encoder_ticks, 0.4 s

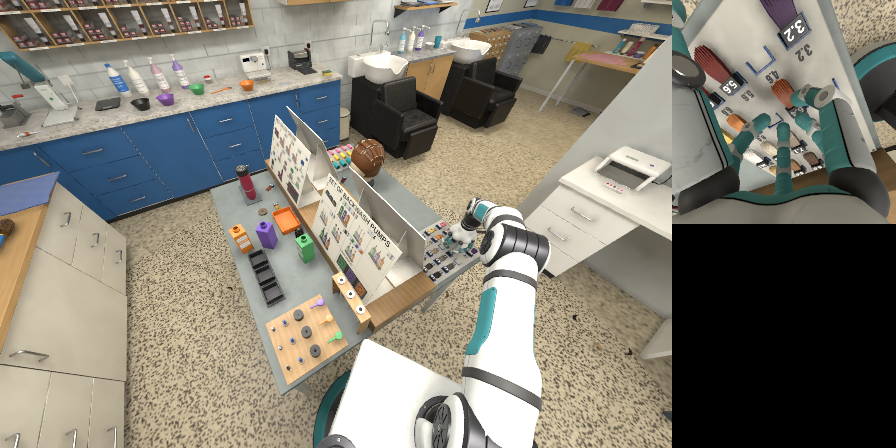R joints 2 72 52 0 55 -147, 765 -22 49, 0 0 -100, -82 57 0, 93, tips 0 -119 127, 25 -8 147, 13 19 147, -14 18 146, -25 -8 146. Torso joints 762. Base. Head 25 50. Camera 14 219 904, 58 27 -77, 42 -91 0
2069,2869,2645,2046,2678,374,93,0,-119,127,25,-8,147,13,19,147,-14,18,146,-25,-8,146,762,0,0,2048,2333,2617

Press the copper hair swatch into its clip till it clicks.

2066,2886,2640,2046,2664,376,93,0,-119,127,25,-8,147,13,19,147,-14,18,146,-25,-8,146,762,0,0,2048,2333,2617
